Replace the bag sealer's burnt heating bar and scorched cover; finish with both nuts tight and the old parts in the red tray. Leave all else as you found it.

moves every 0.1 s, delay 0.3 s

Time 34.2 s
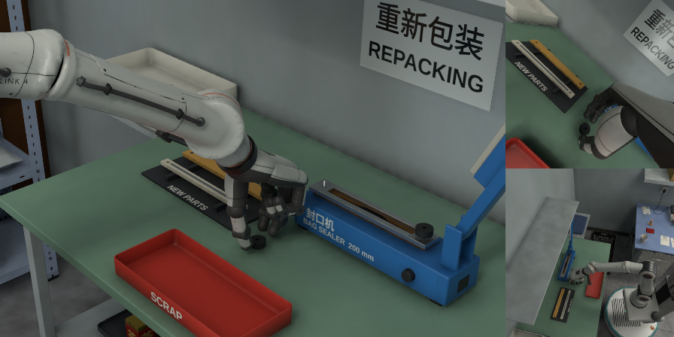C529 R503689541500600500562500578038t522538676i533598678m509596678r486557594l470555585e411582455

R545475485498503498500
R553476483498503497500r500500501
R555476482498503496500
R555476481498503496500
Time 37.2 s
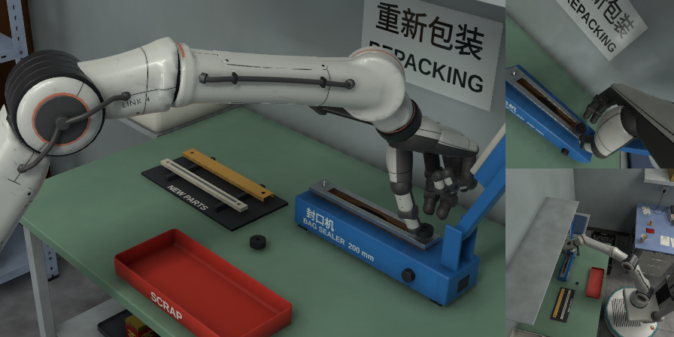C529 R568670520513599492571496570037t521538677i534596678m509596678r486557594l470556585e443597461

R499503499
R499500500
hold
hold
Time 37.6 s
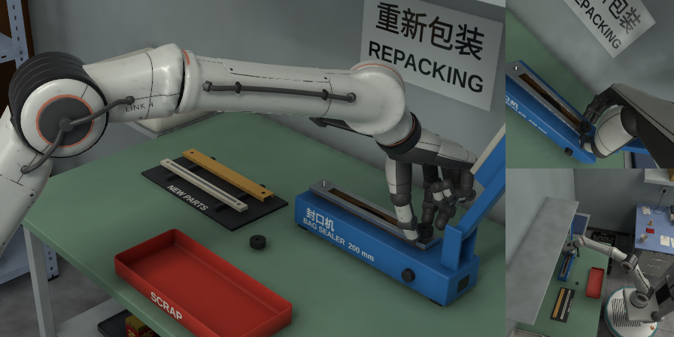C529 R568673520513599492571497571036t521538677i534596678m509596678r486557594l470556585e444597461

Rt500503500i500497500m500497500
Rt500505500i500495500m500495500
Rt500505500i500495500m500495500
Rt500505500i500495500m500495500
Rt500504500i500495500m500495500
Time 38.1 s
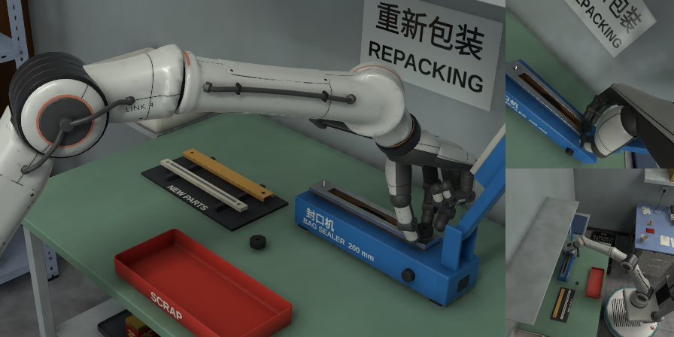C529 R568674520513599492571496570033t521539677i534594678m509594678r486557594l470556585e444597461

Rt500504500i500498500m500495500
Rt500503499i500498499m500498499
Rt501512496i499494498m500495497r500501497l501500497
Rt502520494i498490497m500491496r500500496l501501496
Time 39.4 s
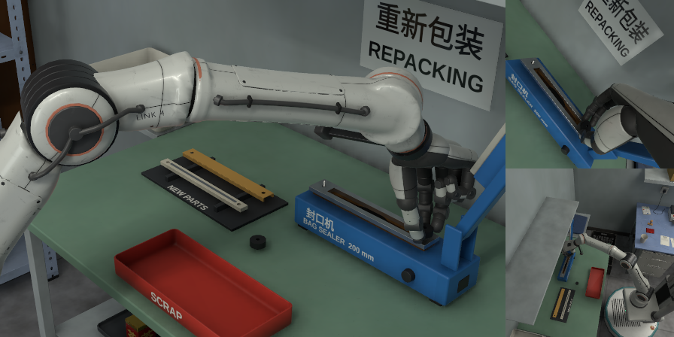C529 R569674520515599495551497586021t525547676i533592679m509586677r486558585l470558577e448600460

R493499501r499502498
hold
hold
R493498502499498502500
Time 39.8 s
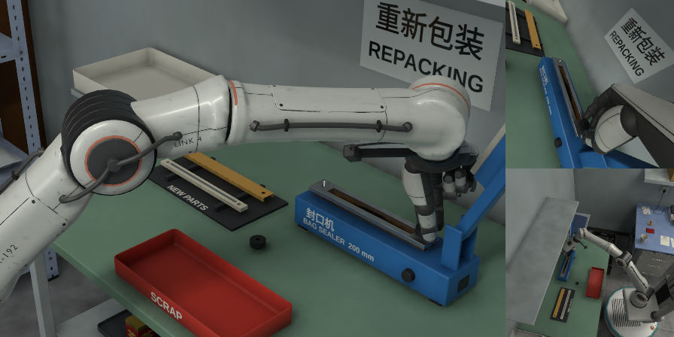C529 R570674519517598502514496599017t520549676i531595680m508579674r486559580l469559573e459609459

hold
Rt504518494r500501499
Ri500482495
Rt504516495i499483495m500501501r500501500
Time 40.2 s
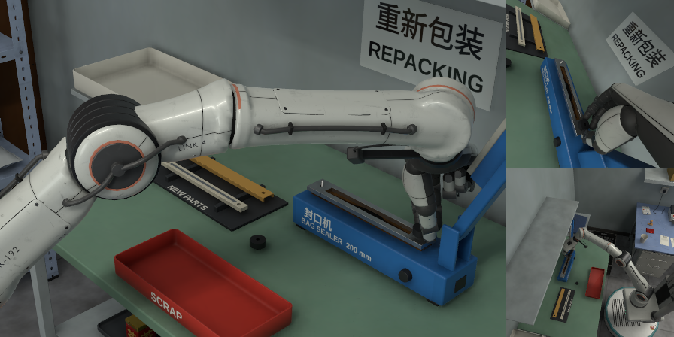C529 R569674519517599502514496599016t520550675i532595680m508578674r485560580l469559572e459609459

Rt504506498i500489497m501507502r500498505l500500503
Rt503494501i500497498m501514504r500497511l502496507
Rt503489501i501500498m501515503r500498508l501497510
Rt503489501l501498508
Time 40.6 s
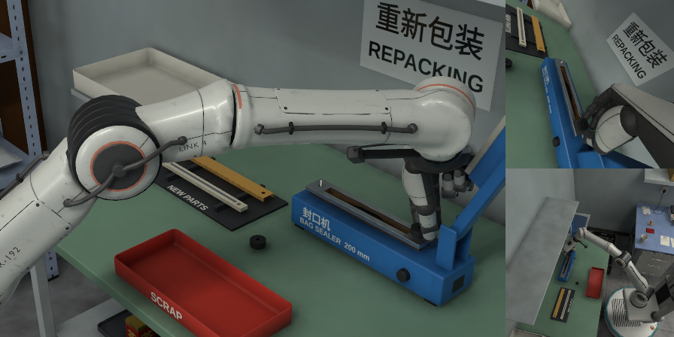C529 R569674520516599502513496599015t518550675i533594680m508578674r486561580l469559572e459610459

Rt502492501r500500503l500500505
Rt501498500
Rt500501500r500500503
R498500500500505500500i500500501r500500503
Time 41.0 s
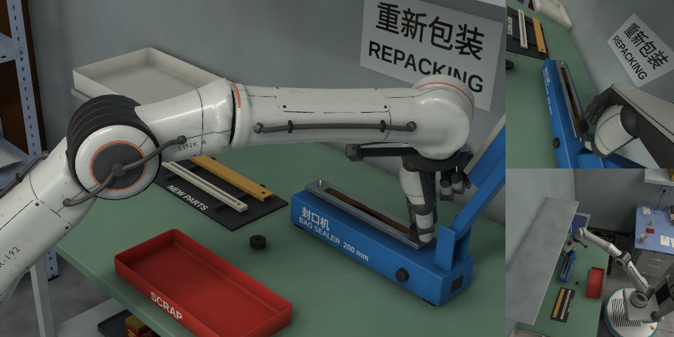C529 R568673520516599502512496599032t521540676i534594677m509594677r486558589l470556582e459610459

R498499500500515500500r500499502
R499498496500522500500
R502498488500521499500
R494497489499515499500
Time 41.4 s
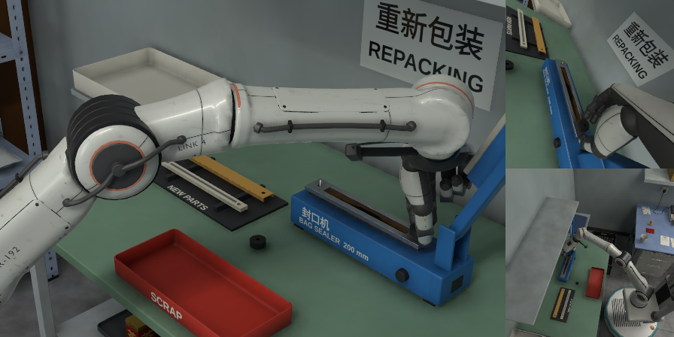C529 R568674520515599501515497599035t522538676i534594678m509595678r486558593l470556584e458609459

R474498501499507499500
R470499515
R489499528i499495498
R517501523i500499499m500494499
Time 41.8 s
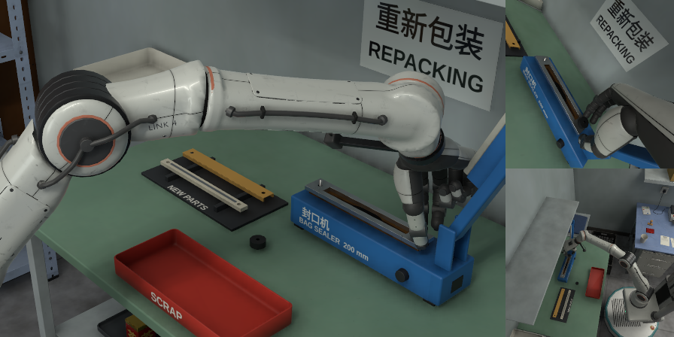C529 R567673517515599496542497591037t521539676i534598679m509595678r486557594l470556584e450601458

R536500502m500498500
R531499481m500499500
R511500469t489510498m500501500
R483500478t493511498
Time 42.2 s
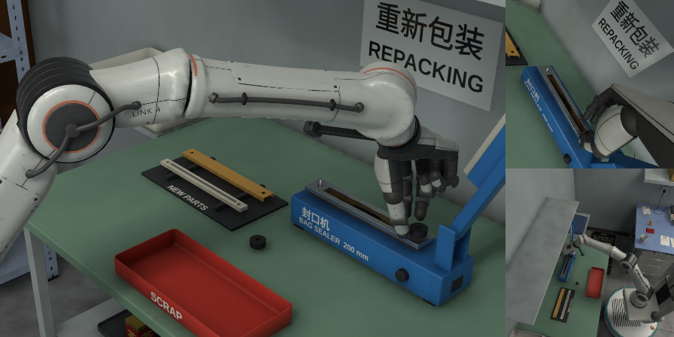C529 R564673526515599496544497590035t523537677i533593677m509595678r486557594l470556584e448600461

R463498495t499502500
R467499514
R490500528
R517501523t501499500m500494498
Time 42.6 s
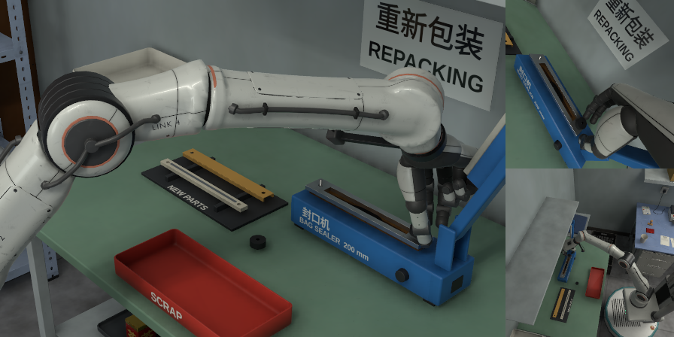C529 R568673518515599495544498590034t520539676i534596678m509594678r486557594l470556584e450601459

R536499501m500498500
R531498480
R512500469t489510499m500501501
R483499478t494510498
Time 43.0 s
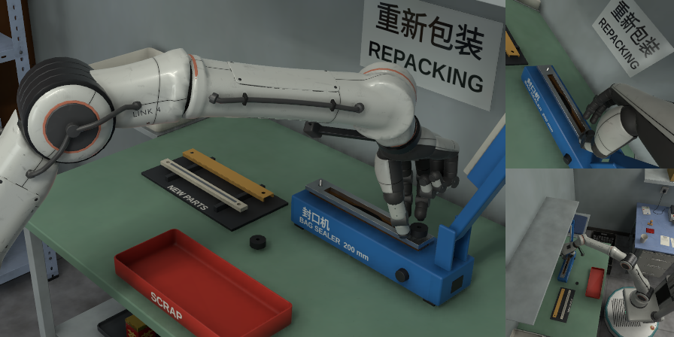C529 R564673526515599496544497590036t523537677i534594678m509595678r486557594l470556584e448600461

R463498495t499502500
R467499514t501500500i500498500
R490500528i499495500m500496499
R517500523t501499500i500499500m500494498
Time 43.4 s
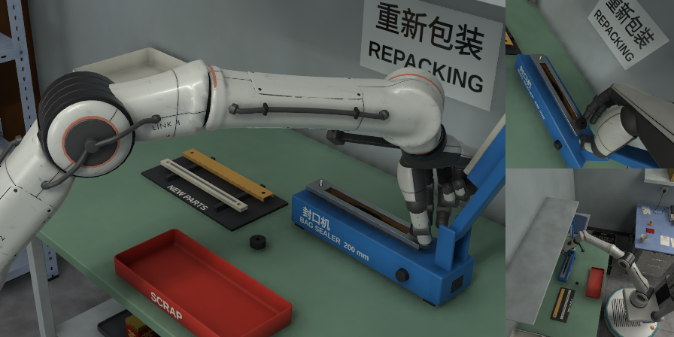C529 R566673517516599496544497590036t520540676i534599679m509594678r486557594l470556584e446598458

R536499502
R532499481i500501500m500500499
R511500469t489510499m500501500
R482499478t494511498
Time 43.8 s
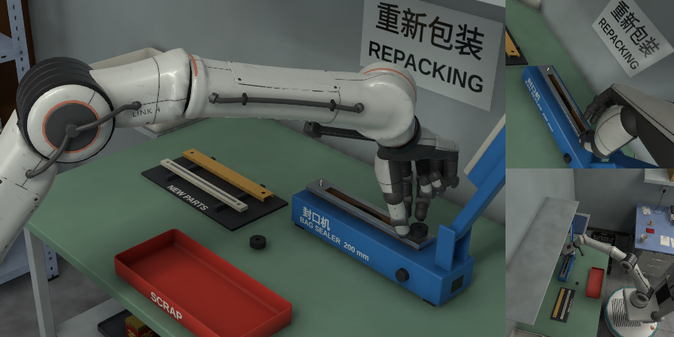C529 R566673526514599496544497590039t527534677i534593678m509594678r486557594l470556584e451603462

R463498495t499503500
R467499514t501500500
R490499528i500495499m500496499
R517500523t501499500i500499500m500493498
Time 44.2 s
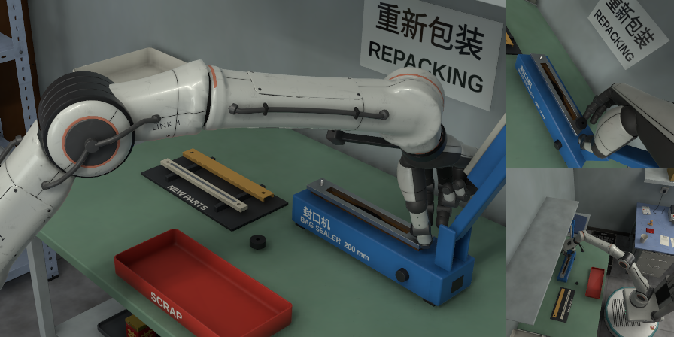C529 R568673518515599495544498590035t520539677i534597679m509594678r486557594l470556584e450601459

R535500501m500498500
R531499481
R512500469t489508499
R483499478t493510498m500501500
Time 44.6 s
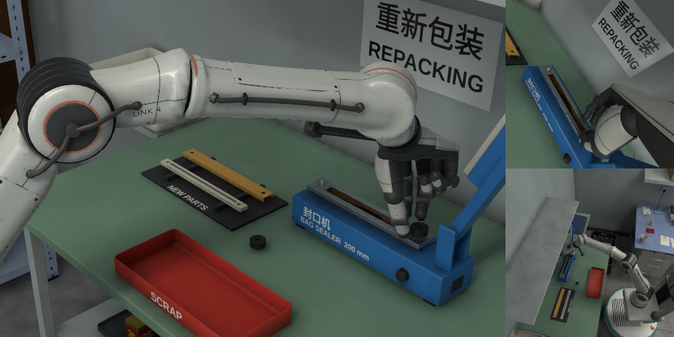C529 R564673526515599496544497590035t523538677i534594678m509594678r486557594l470556584e448600461

R463498495t499502500
R467499514
R486499531t502499500i501491498
R516499523i500498499m500494498
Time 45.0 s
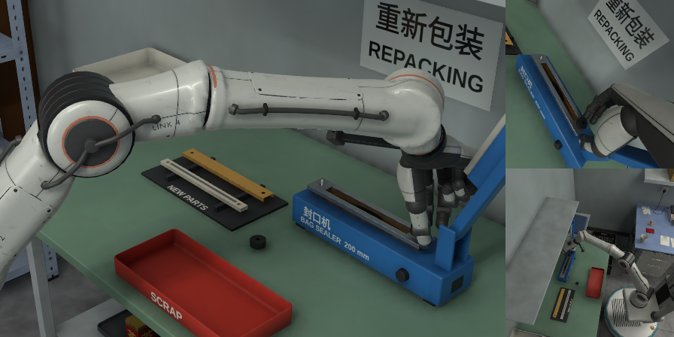C529 R568673518515599495544498590035t520539677i534597679m509594678r486557594l470556584e450601459

R536499502
R532500481i500501500m500499500
R511501469t489508499
R484499477t492511498
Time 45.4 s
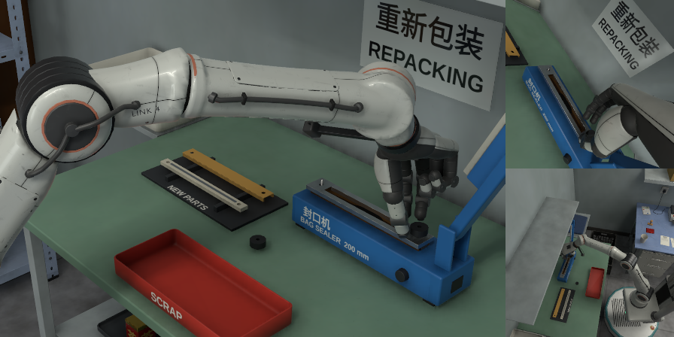C529 R566673526514599496544497590038t527535677i533593678m509594678r486557594l470556584e451603462

R463497494t498503500
R466499514t501500500i500498500
R490500529i500495500
R517500523t501499500i500499500m500494498
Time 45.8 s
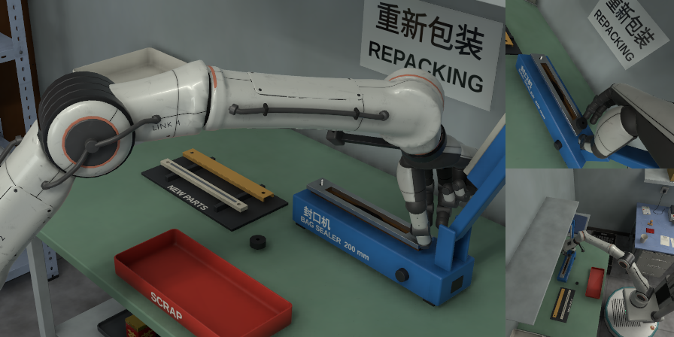C529 R568673518515599495544498590035t521539676i534596678m509594678r486557594l470556584e450601459

R535499501
R531499481
R512500469t489508499m500501500
R483499478t493511498
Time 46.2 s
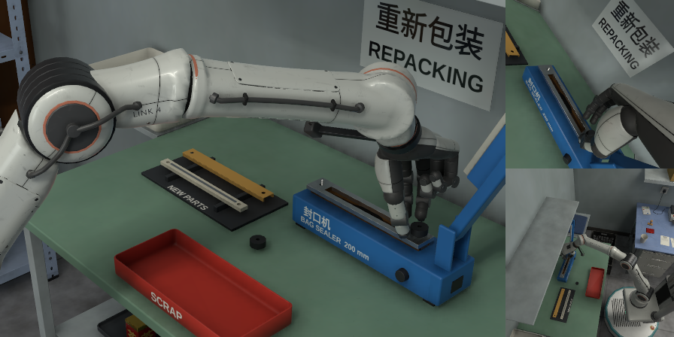C529 R564673526515599496544497590035t523537677i534594678m509594678r486557594l470556584e448600461

R463498495t499503500
R467499514t501500500
R490500528i500495499m501496499
R517500523i500499500m501493499
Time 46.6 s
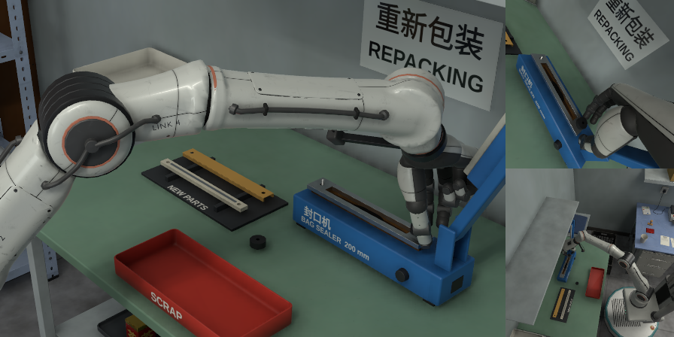C529 R568673518515599495544498590035t520539676i534596678m509594678r486557594l470556584e450601459

R536499502m500498500
R534498484
R518500478t489509499m500501500
R497500486t493512498m500501500
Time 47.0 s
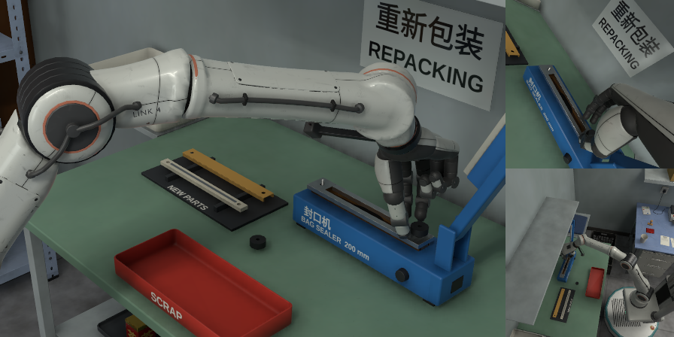C529 R564673526515599496544497590035t523538677i534594678m509594678r486557594l470556584e448600461

R485500495t499503500
R485500500t501500500
hold
Rt501499500
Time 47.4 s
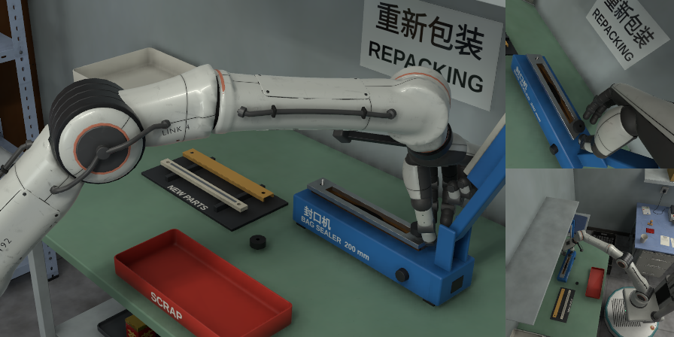C529 R571673520515599495544498590034t520539677i534594678m509594678r486557594l470556584e453604460

R499499500
hold
hold
hold
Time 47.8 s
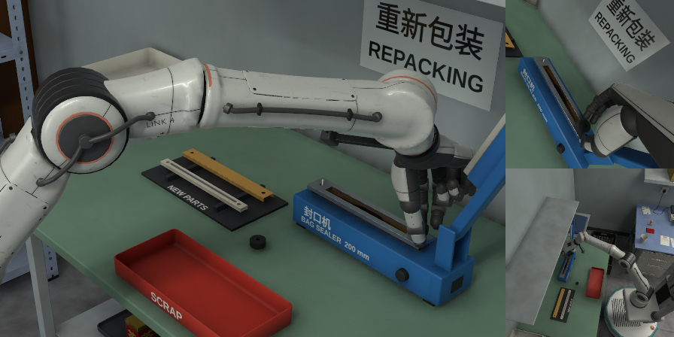C529 R568674520515599496544497590034t521539677i534594678m509594678r486557594l470556584e450601460

hold
R497498490500502500500
R493497484500503500500
R477496495
R465498511
R477499526i500487497
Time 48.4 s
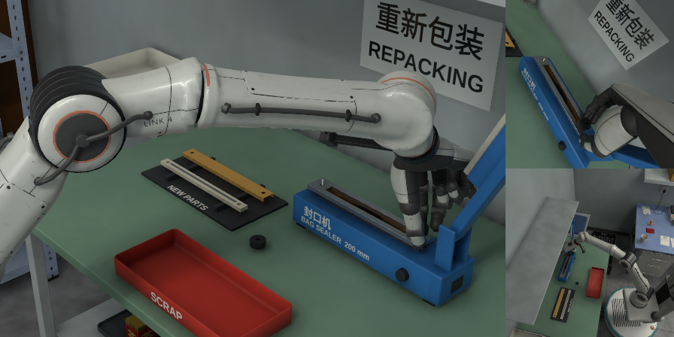C529 R567673517515599496546496589037t521539677i534601679m509594678r486557594l470556584e448599458

R503501529i500484497m501495498
R528501510
R536500488i500500501
R519499472i500503501m500500501
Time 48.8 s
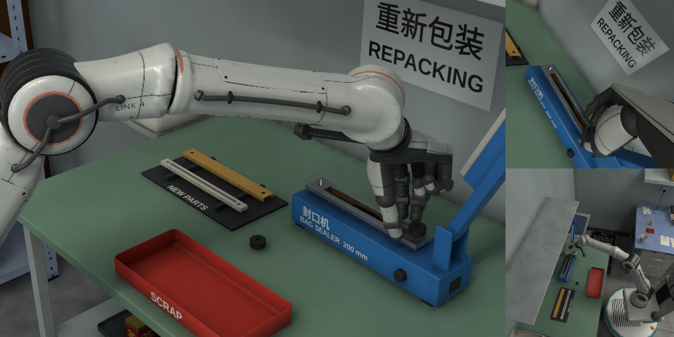C529 R560673524516599496547496588035t521539677i533596678m509595678r486557594l470556584e442595459

R494501472t489510498
R468499489i500502500
R461498509t500501500
R480500525i500494499m500498499
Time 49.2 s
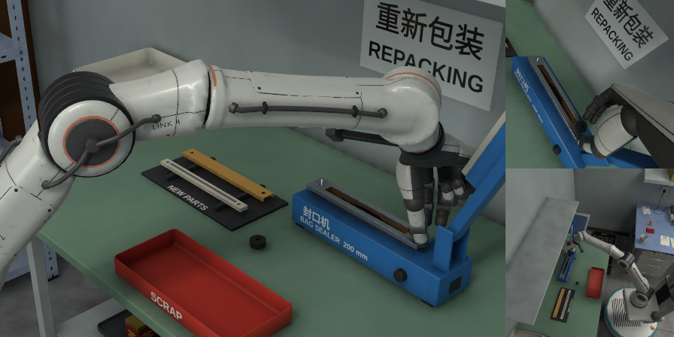C529 R569673519514599496547497588035t522537677i533593678m509594678r486557594l470556584e451603460

R507500528m500491497
R530500510i500499500m500498499
R536500487i500501500
R518499471
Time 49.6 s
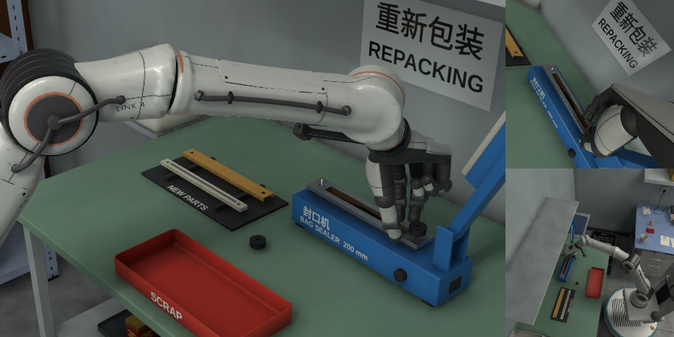C529 R561673525515599496546497588034t521539677i534594678m509594678r486557594l470556584e445598461

R495499471t488510498
R468498490
R461499509t500501500i500499500
R479500524i499494499
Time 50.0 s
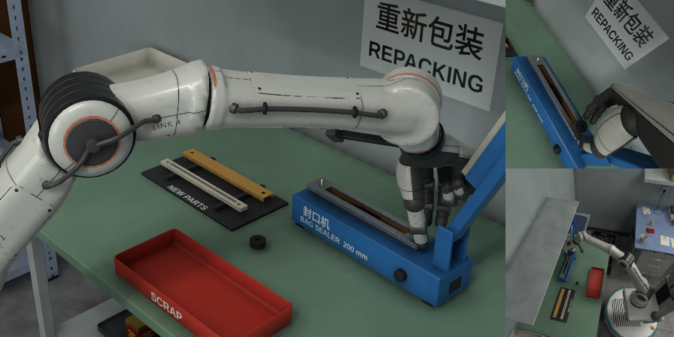C529 R569673519514599496546497589036t522537677i534594678m509594678r486557594l470556584e451603460

R506500528i500498500m500492498
R531499510
R536500487i500501500m499500500
R518499471m500501500
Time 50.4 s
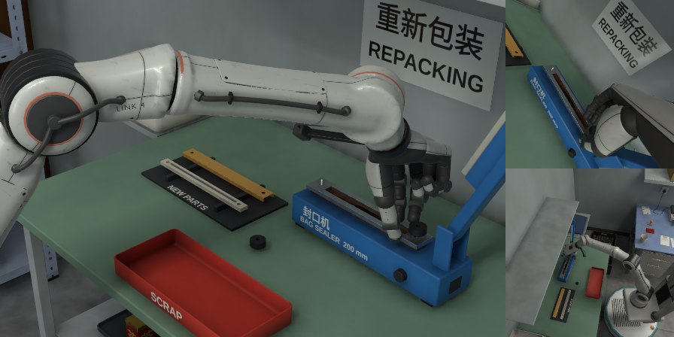C529 R560673524515599496546496588034t521539677i533594678m509595678r486557594l470556584e442595459

R495501469t488508499
R469499489t495505499
R461498509t499501500
R480500524i500494499
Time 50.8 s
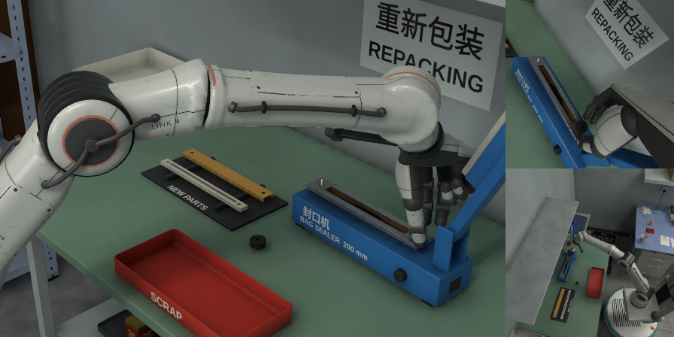C529 R568673517514599496546497589035t522538677i534595678m509594678r486557594l470556584e449600459

R508500527i500498500m500492498
R531500510m500498500
R536500488
R518499471
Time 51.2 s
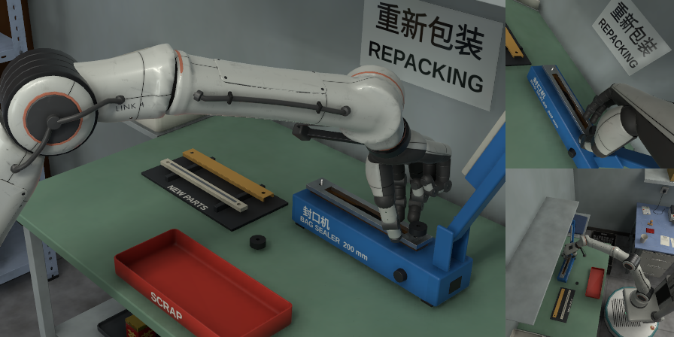C529 R561673525515599496546497589034t521539677i534594678m509595678r486557594l470556584e445598461

R492499472t491512498
R467497490t499504499i500501500
R461498509t500500499
R480500524t501499500i500494498
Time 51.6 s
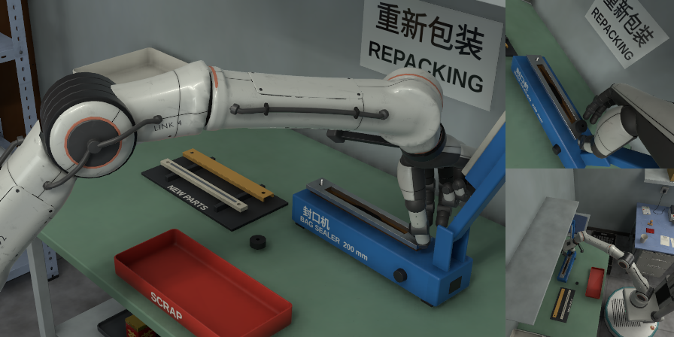C529 R569674519514599495546498589035t521537677i534594678m509594678r486557594l470556584e452603460

R508501527t501499500i500498499m499493497
R531500510m500498499
R535500487i500501500m499500500
R518498471m500501501
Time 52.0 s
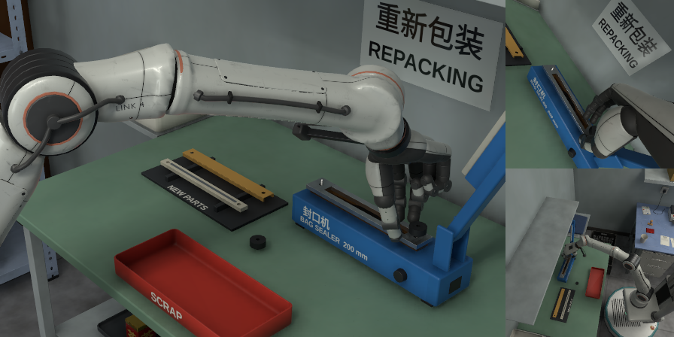C529 R560673524515599496546496589034t521539676i534594678m509595678r486557594l470556584e442595459

R493500472t490511498
R468498490t498504499
R461498508t500501500
R480499524i499495499
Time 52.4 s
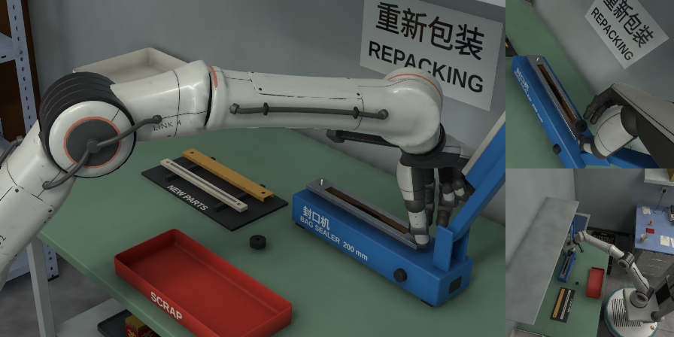C529 R569674519514599496546497589036t522537677i534594678m509594678r486557594l470556584e452603460

R508500527i500499500m500492497
R531500510m500498499
R535500487
R518499471
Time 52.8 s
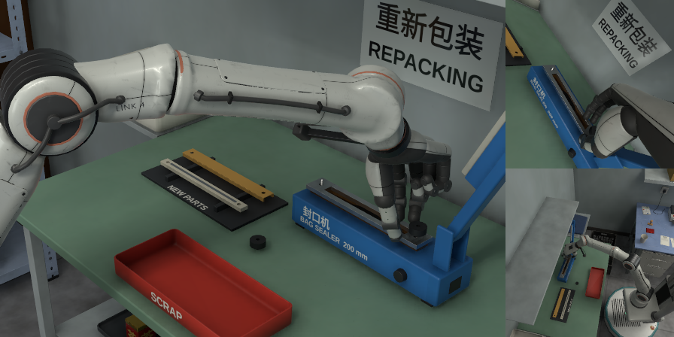C529 R560673524515599496546496589034t521539676i533594677m509595678r486557594l470556584e442595459

R493500471t490511498
R468498490t498504499
R461498509t500501500
R477500526t501499500i501491498
